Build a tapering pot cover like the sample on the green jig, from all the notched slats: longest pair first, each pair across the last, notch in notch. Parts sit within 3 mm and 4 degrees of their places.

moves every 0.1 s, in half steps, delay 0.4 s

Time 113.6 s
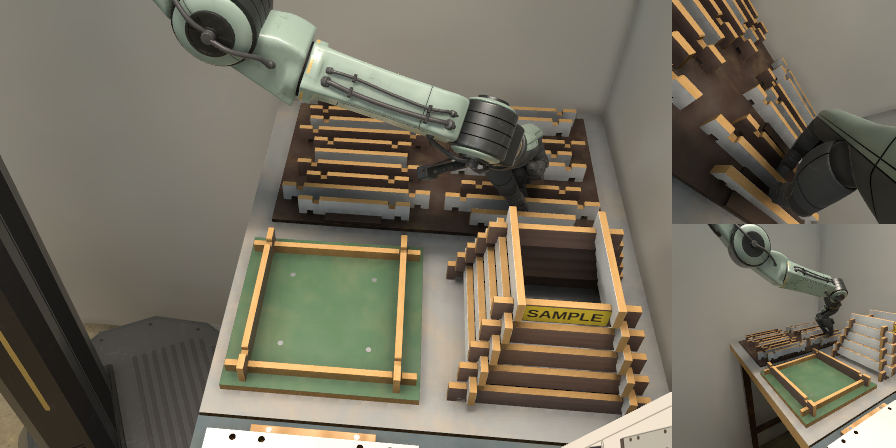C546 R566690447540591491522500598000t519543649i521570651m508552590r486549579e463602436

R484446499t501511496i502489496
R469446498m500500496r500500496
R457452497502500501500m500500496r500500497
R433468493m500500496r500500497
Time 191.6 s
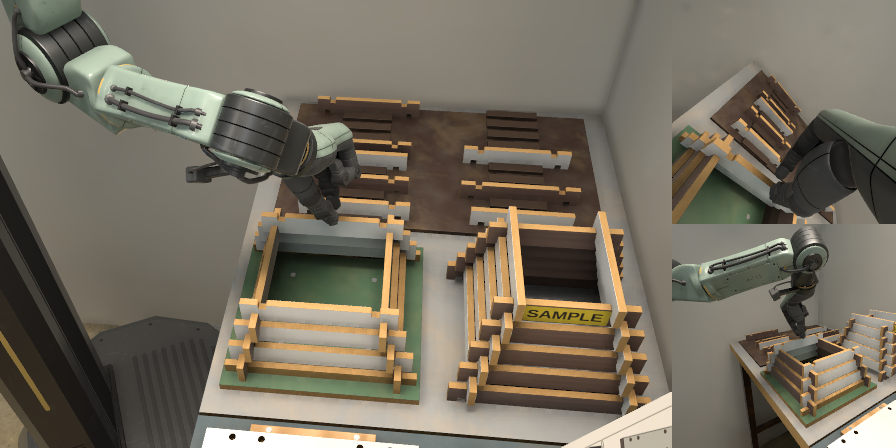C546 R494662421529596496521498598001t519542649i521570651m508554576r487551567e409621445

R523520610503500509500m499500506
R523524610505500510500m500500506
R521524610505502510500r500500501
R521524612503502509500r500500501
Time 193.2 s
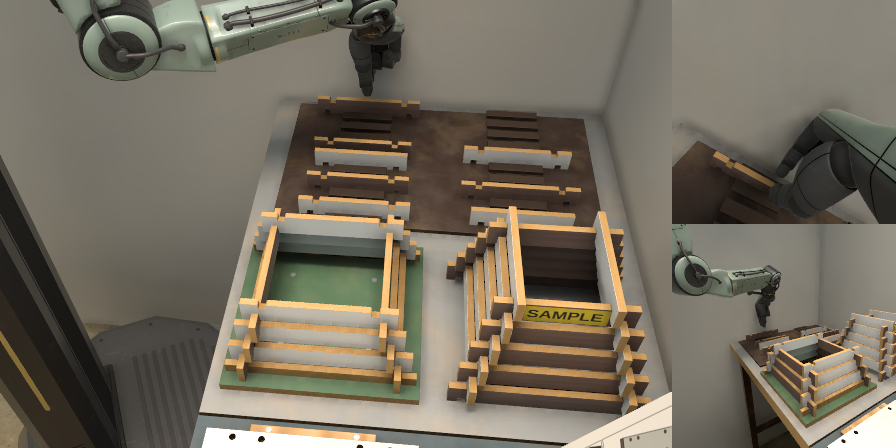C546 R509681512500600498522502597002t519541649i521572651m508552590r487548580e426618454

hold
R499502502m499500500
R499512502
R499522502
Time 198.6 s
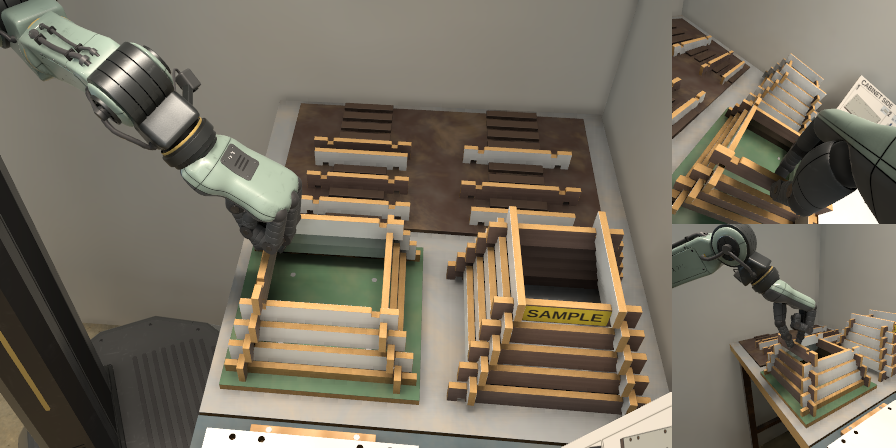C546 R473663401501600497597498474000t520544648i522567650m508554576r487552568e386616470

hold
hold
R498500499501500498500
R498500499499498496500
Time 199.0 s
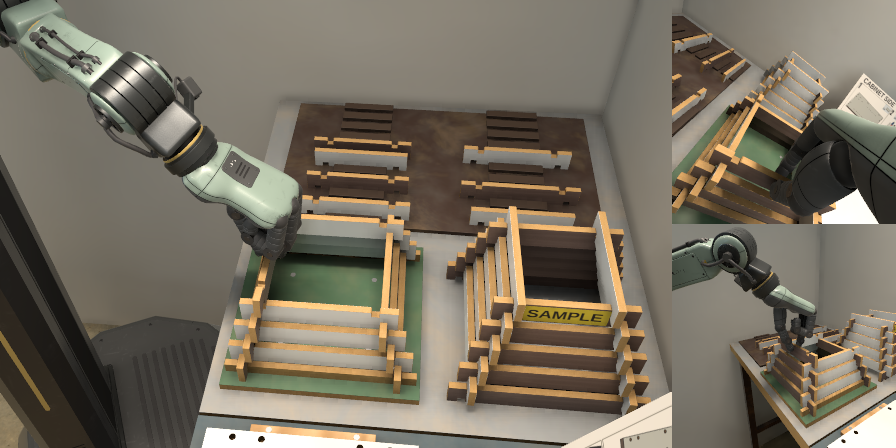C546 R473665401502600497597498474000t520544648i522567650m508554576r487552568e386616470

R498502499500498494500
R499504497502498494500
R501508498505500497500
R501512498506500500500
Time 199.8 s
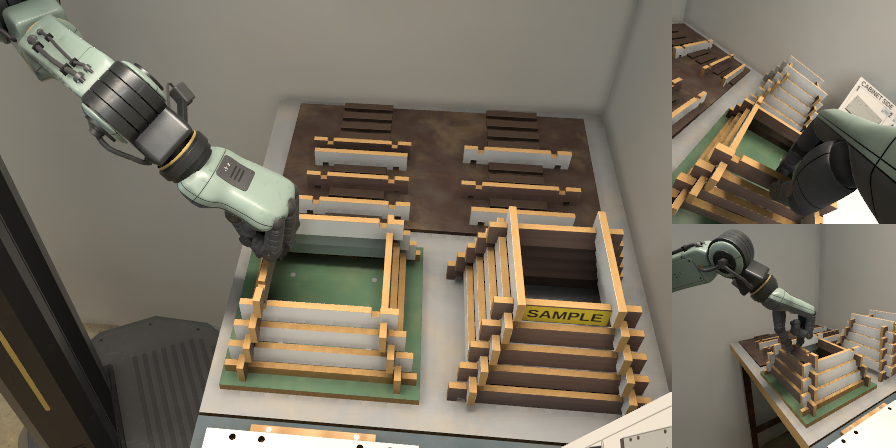C546 R473666401506600500597494475000t520544648i522567650m508554576r487552568e387616471

R500502500500500494500
R500504500500498494500
R500504500501498496500
R500506500505500497500
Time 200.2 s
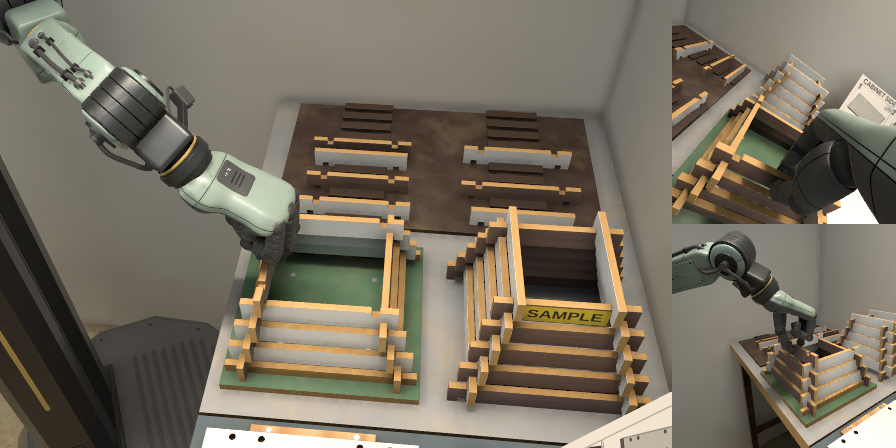C546 R473667401506600501597494476000t520544648i522567650m508554576r487552568e387616471

R499508497506500500500
hold
hold
R500504500500500500500
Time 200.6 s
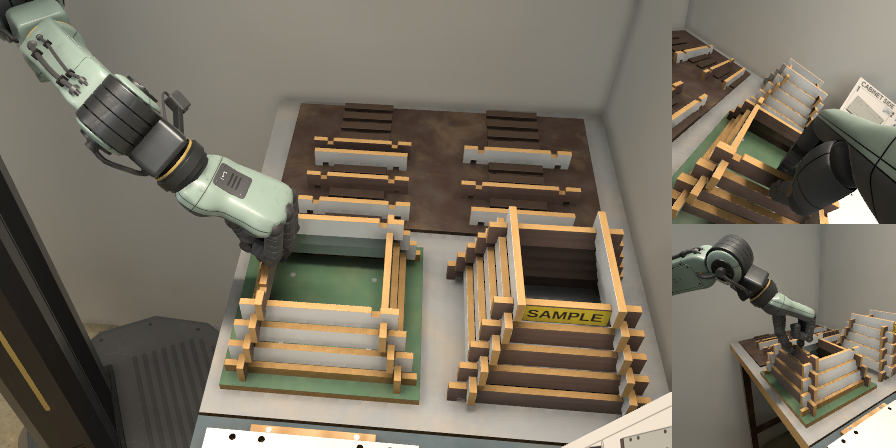C546 R474668401510600502597491477000t520544648i522567650m508554576r487552568e388616472

hold
hold
R502504501
R504504501
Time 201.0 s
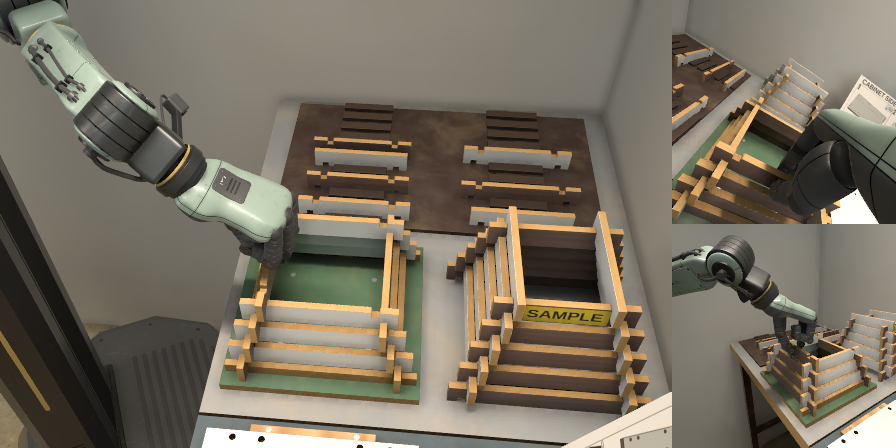C546 R474668401510599504597491476000t520544648i522567650m508554576r487552568e389616472

R503504503
R505504504
hold
hold
hold
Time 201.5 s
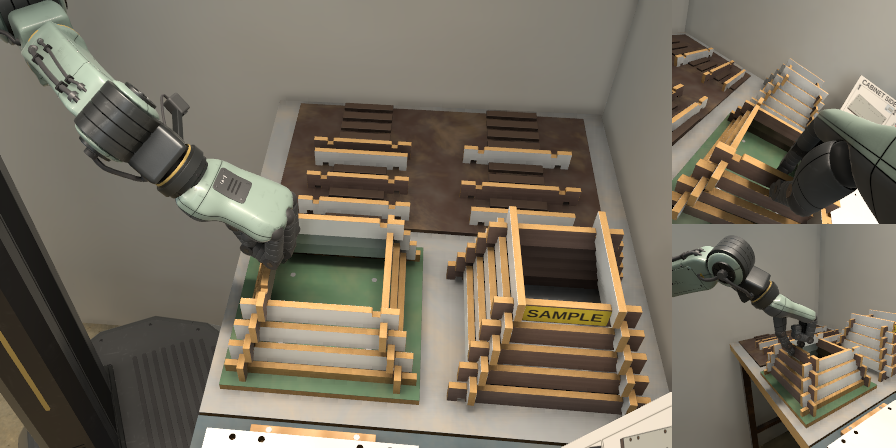C546 R474668401510599504597491476000t520544648i522567650m508554576r487552568e389616471

Rt501505499i501495499
Rt500499500i500499500
R502502501i500501500
R502498501
R500478500t501500500i500501500
R503454503498496499500t501500500i500502500
R525432514496486501500t500499500
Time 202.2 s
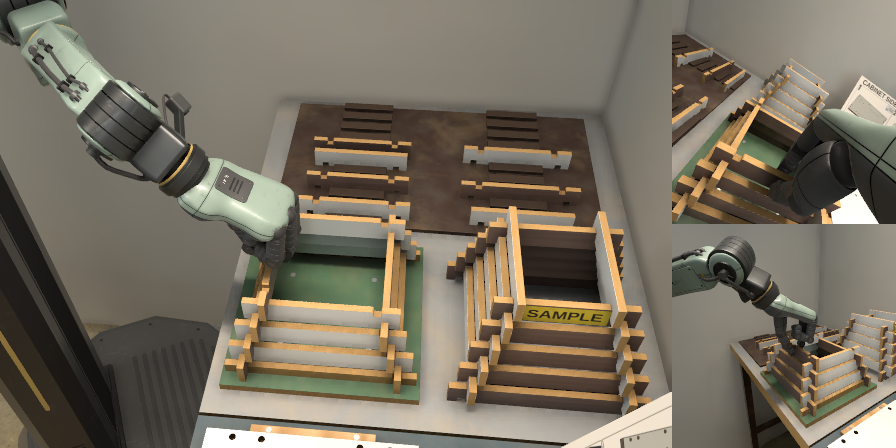C546 R474668401510599504597491476000t520542649i522567651m508554576r487552568e388616471

R548424526494476504500m500500501r500500501
R568446537492470504500t499500500i499502500m500498504r500498505
R581474543491468501500m500499504r500499506
R591494550491464501500m500499508r500499506
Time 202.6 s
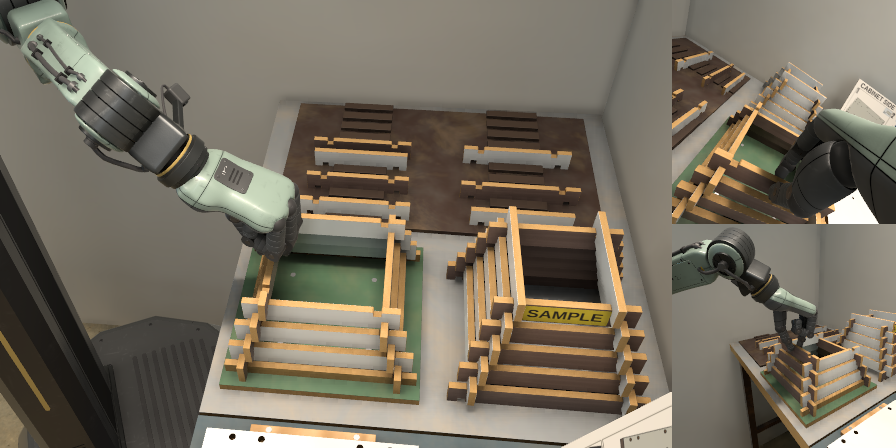C546 R475661402510599503597491479001t520541649i522569650m508554576r487552568e389617469

R602506556489458501500m500500505r500499506
R607516560487452500500r500498505
R606520562486450498500m500500503r500498504
R606520562485448495500r500499502
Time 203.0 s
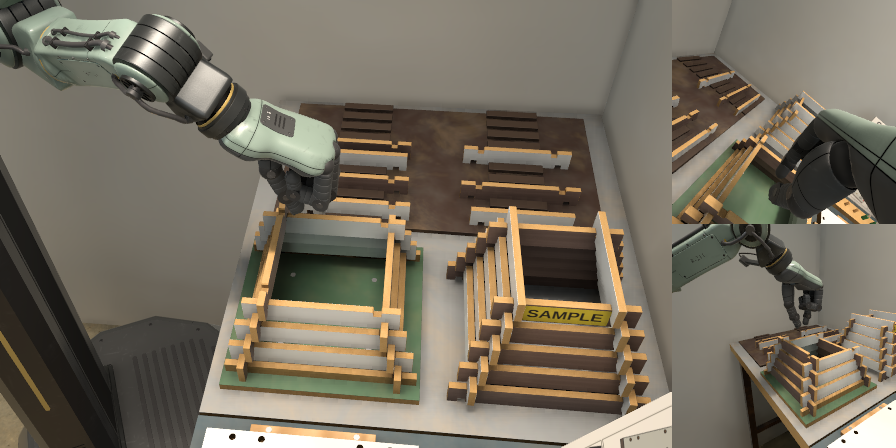C546 R491651410507600498600493502001t519541649i522571650m508553580r487551573e394620456

R606522562485446493500m500500503
R604522563486444491500m500500503
R602522562489446490500
R602522560489448488500m500500502
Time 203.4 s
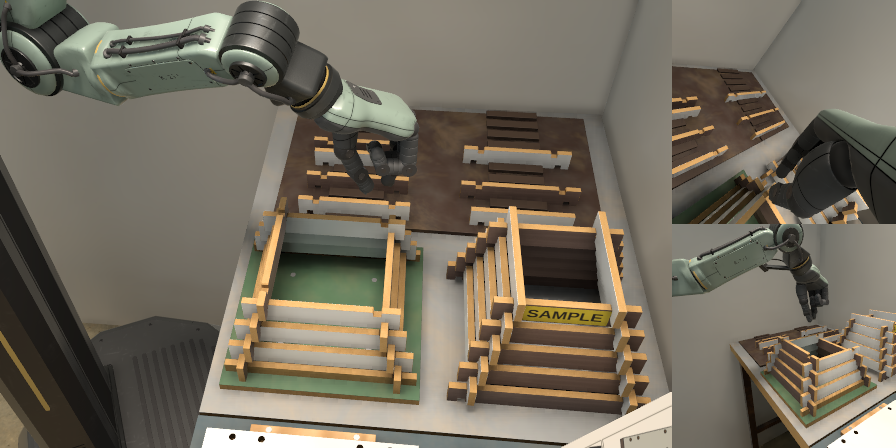C546 R514655423509599489592496538001t519541649i521571650m508552586r487548579e409621446

R600526560489448488500
R593530555492454487500
R581536549495462488500
R569542541497466491500
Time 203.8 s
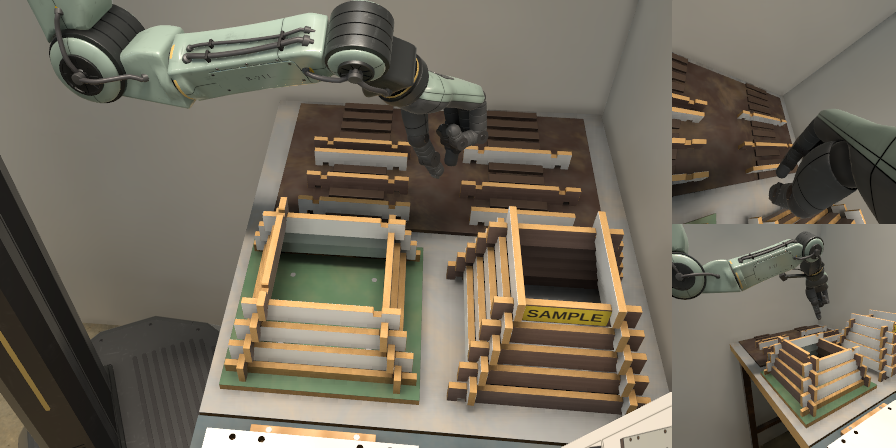C546 R537660437519597484569498573001t519541649i521571650m508552589r487548579e430617441

R553550532497472491500
R539556523496478492500
R530560518498480493500
R520554511500486494500
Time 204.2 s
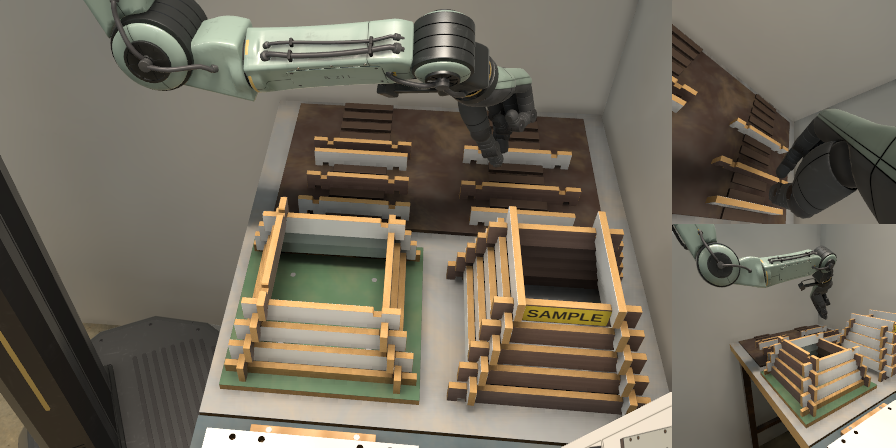C546 R558667449532594486541499591001t519541649i521571650m508552590r487548579e449611441

R507546504499492496500
R500526500
R498508499500498500500
hold
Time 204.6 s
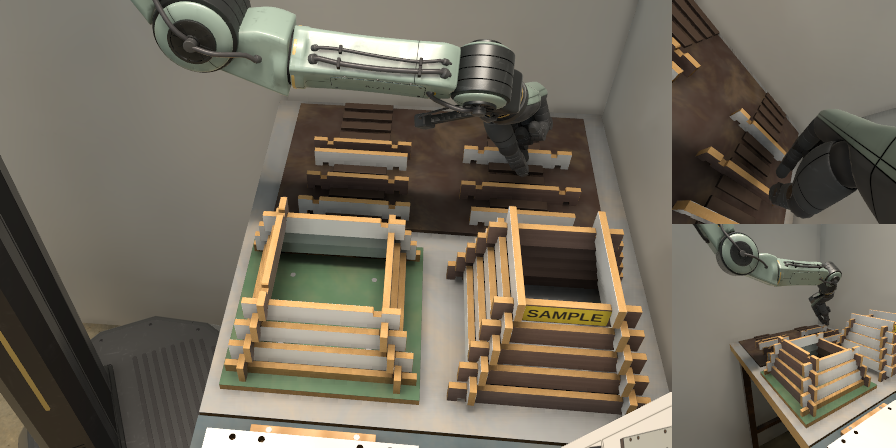C546 R566678454537592490526500596001t519541649i521571650m508552590r487548579e457606440

hold
R500512500
R501522498
R499524497
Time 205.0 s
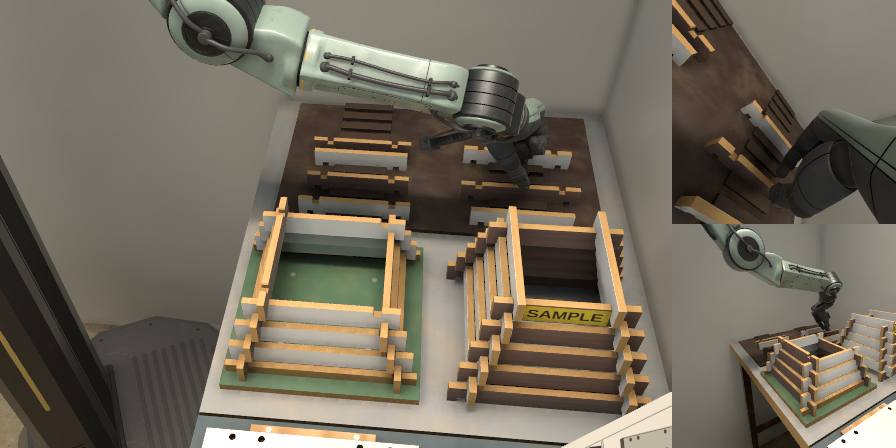C546 R567684454539592491522500597001t519541649i521571650m508552590r487548579e461604440

R498522499
R498514499
R500502500
hold
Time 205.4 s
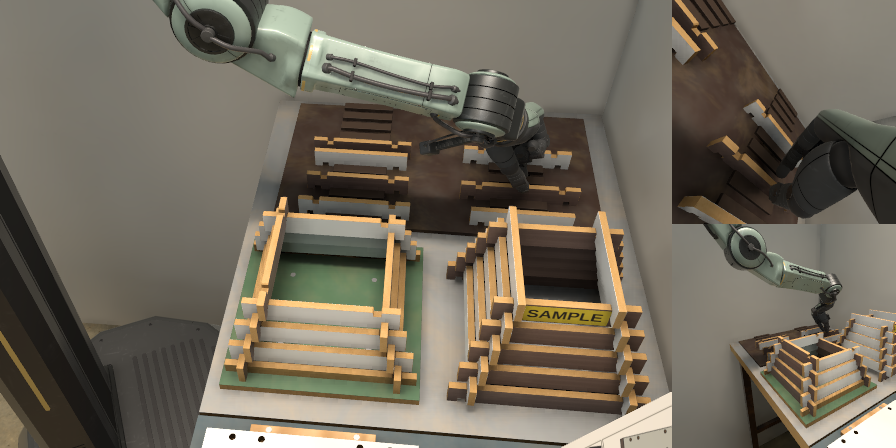C546 R567687454539592491522500597001t519541649i521571650m508552590r487548579e463603439

hold
R500502500t500502500i500498500
Rt500506500i500495500
R502502501i501494500
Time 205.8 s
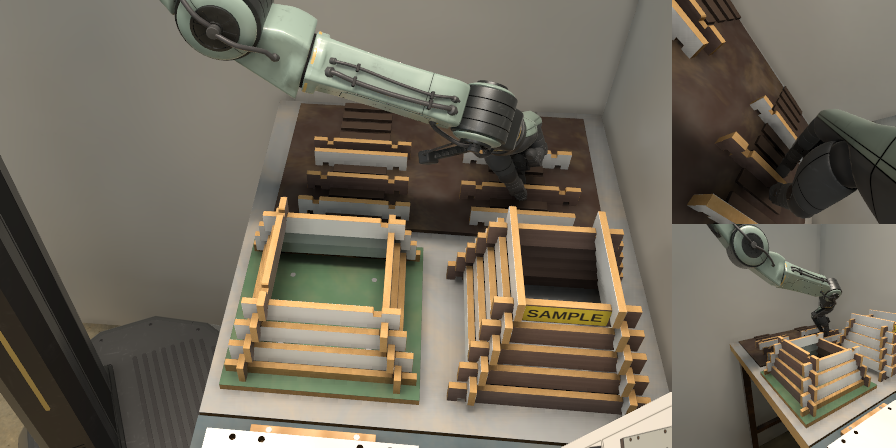C546 R567690454539592491522500597001t519541649i521571650m508552590r487548579e463602439

R502496501t500501500i500497500
R500476500t501504498i501495498m500500499
R498452499t501508497i501491497m500500496r500500497
R494438500500506500500t502512496i502490496r500500496
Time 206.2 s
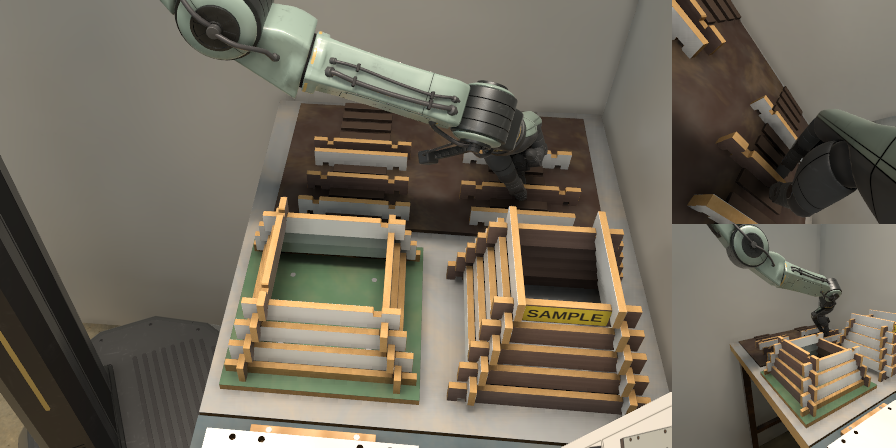C546 R567690454539592491522500597000t519544649i521569651m508552590r487548579e464602439

R488434498500512500500m500500496
R486432498500514500500t501511497i502489497m500500496r500500497
R474442496502518501500m500500496r500500497
R458456493502522501500i501489496m500500496r500500497
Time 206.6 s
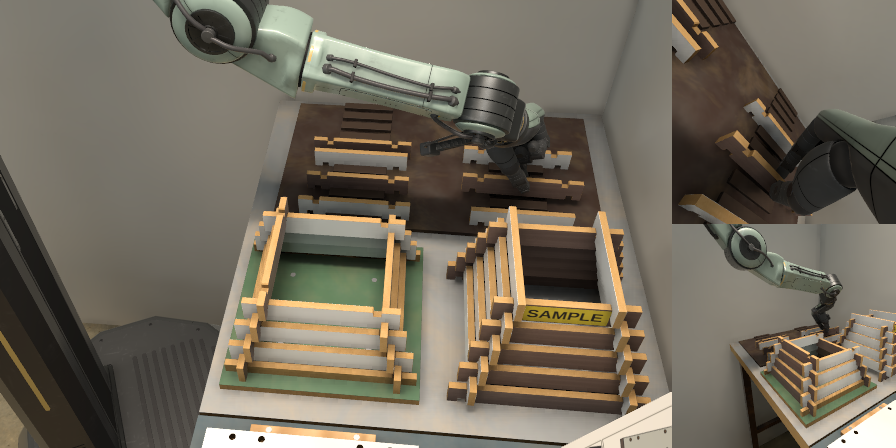C546 R567683454539591491523500597000t519544649i522568651m508552587r487548578e458605440

R449462490500524500500m500500496r500501497
R442464490501530498500m500500496r500501497
R428472487503536499500
R416480486502542501500m500501497r500501497
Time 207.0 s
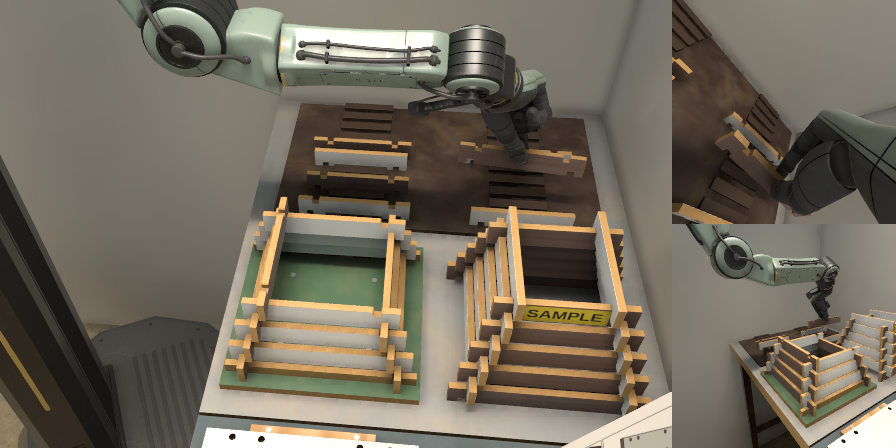C546 R562669453538592487535499594000t519545649i522568651m508553582r487548574e446612442

R409482477503550499500
R402482466501556498500
R405480450501560498500r500502499
R414480434501562498500
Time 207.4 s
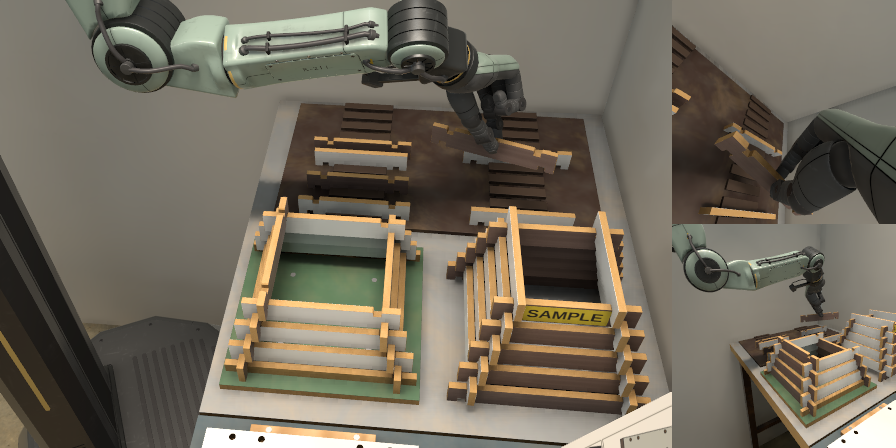C546 R547662450534591479557498582000t519545649i522567650m508553578r487549570e426618445

R430482418501560498500
R445482404501560498500
R457484394499558497500
R467484386498556499500
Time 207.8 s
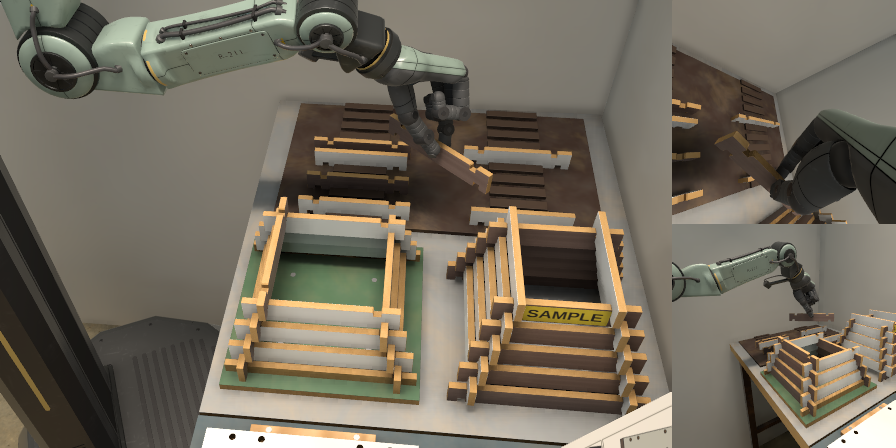C546 R526657440524592468586495550000t519545649i522567650m508554576r487551568e402621448

R471494390498548499500
R474506397498538499500
R484522427498526499500
R492536466496514501500
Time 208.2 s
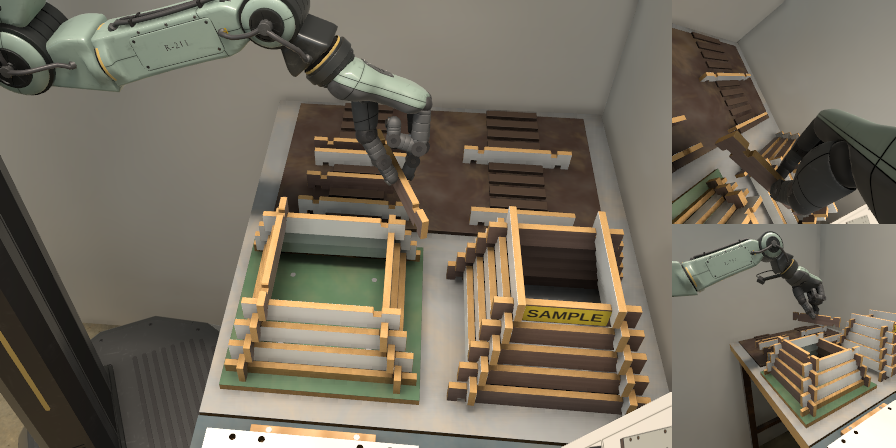C546 R514653418510592462599493508000t519545649i522567650m508554576r487552568e397620449

R497530491496506501500
hold
R500502500
hold
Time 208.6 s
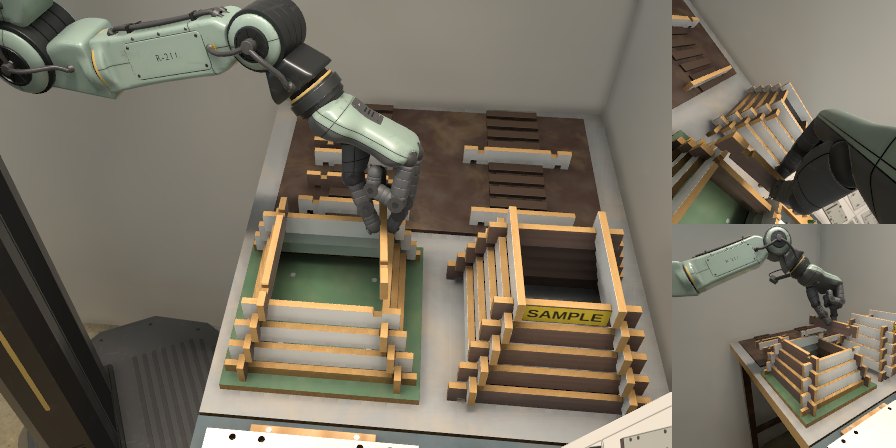C546 R509655399501592461598492483000t519545649i522567650m508554576r487552568e398620450

hold
R501506498
R503512499503502503500
R503514499
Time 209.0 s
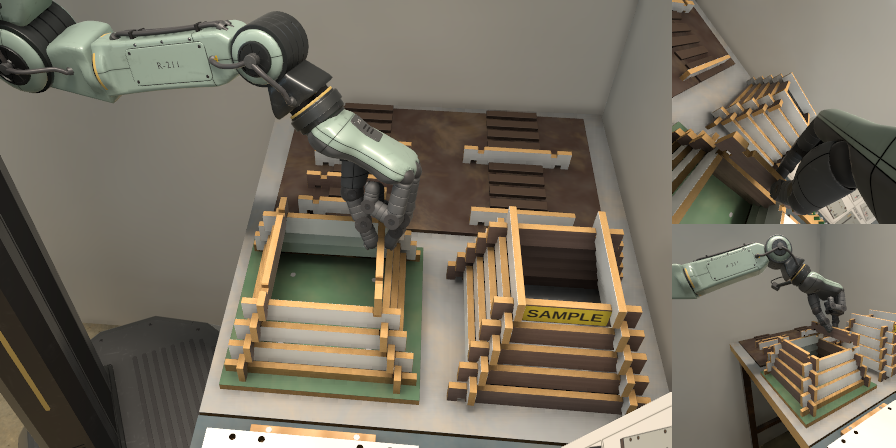C546 R508658398500591459598492482000t519545649i522567650m508554576r487552568e397620450

R501516498
R500518500
R500516500
R500516500t503511497
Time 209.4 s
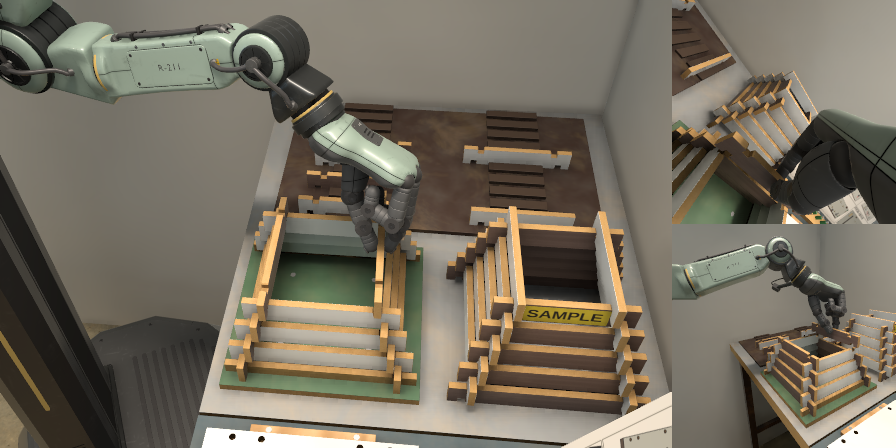C546 R509660398499592461598493481000t519545649i522567650m508554576r487552568e399620450

R499516502
R499510502
hold
hold
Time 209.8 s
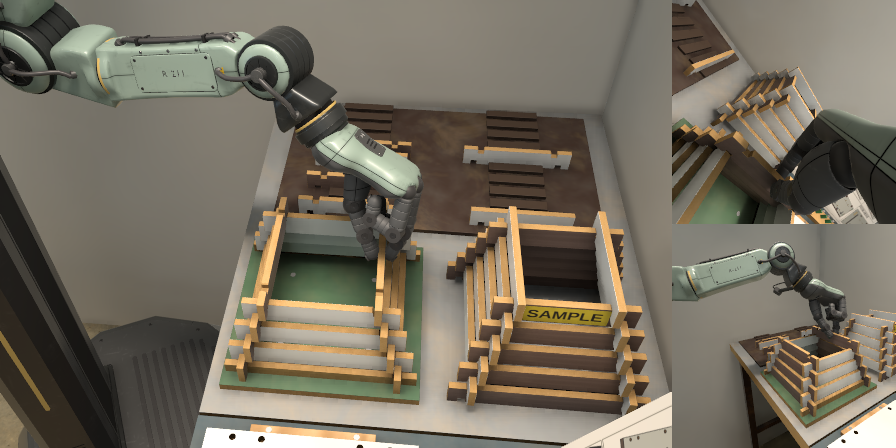C546 R509664398499592461598493481000t519545649i522567650m508554576r487552568e398620450

Rt501507498i501493498
R500502500t500502500i500498500
Rt500499500i500501500
R500496500500502500500
R498476499502504501500t501499499i500501499
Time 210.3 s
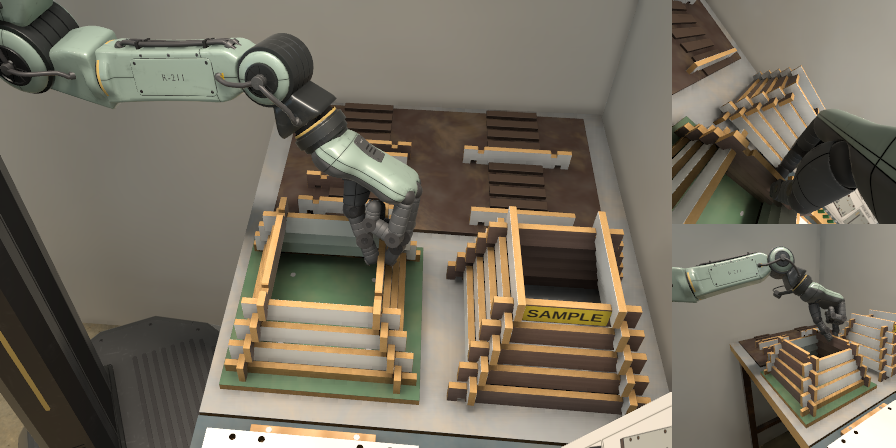C546 R509665398499592461598493481000t519544649i522568651m508554576r487552568e398620450

R494456504504508499500
R478454531509524499500t500498500i499502500
R461462557513538498500i500502500m500500502r500498505
R456476566516546495500m500499508r500497508
R456492566517550493500m500499506r500497508
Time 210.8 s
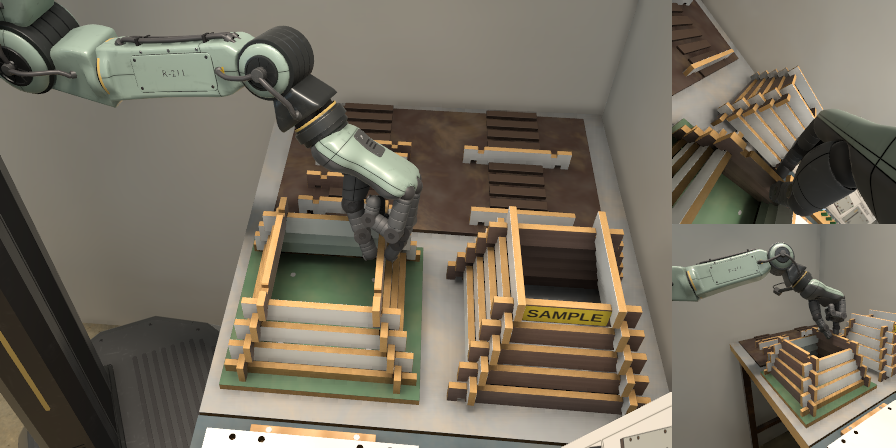C546 R508662398498592462597493479000t520543649i522569650m508554576r487552568e398620450

R466500565517550493500m500497506r500499506
R477502566518550491500m500498505r500500504
R489502568518552489500r500500503
R501502570516554488500
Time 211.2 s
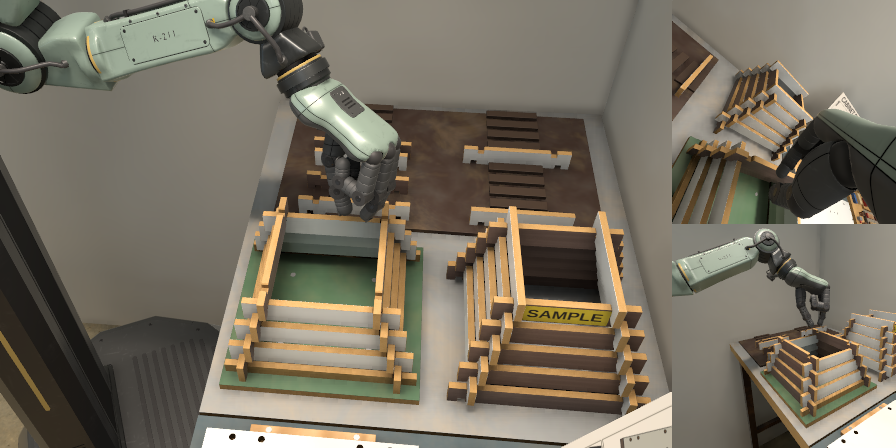C546 R499655413492597475584493446001t519541649i522571650m508553582r487549575e392620449

R509504570515554486500m500501502
R514514568513552485500
R516528562511552485500
R513546550507552483500m499501502
